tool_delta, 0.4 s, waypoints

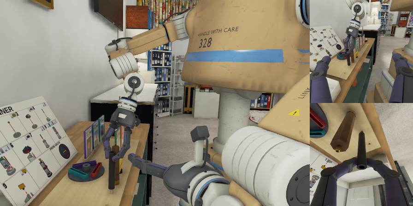R -124 284 626, -24 90 -35, 82 0 -58, 12, tips 0 -14 145, 0 15 146. L 33 184 418, -29 7 95, 96 -1 29, 126, tips 0 75 146, 0 -74 147. Base. Camera 1223, 1 18 98, 100 -3 0

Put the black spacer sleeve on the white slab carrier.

R482482443503501507488t500519490i500470485 L500500500500500500500 B500500500
